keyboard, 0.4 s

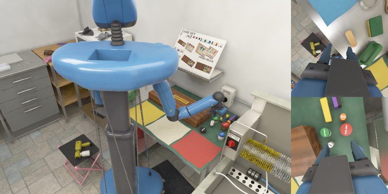R 535 971 1180, 26 94 20, 60 0 -80, 70. L -297 942 1644, 4 94 34, 99 0 -11, 50. Base. Camera 1949, 0 56 83, 100 0 0

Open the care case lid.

R> a7 w38 q3 B 0 0 -3.1
